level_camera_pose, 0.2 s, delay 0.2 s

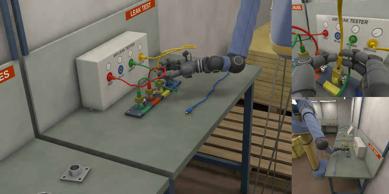R 3 737 1760, -99 12 10, 10 -6 99, 8, tips 0 -17 158, 15 12 159, -15 14 159. Base. Camera 852, -3 44 90, 100 7 0
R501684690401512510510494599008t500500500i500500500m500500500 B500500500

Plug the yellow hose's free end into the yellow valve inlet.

R500688690401511510510494599000t500512493i500490495m500491495
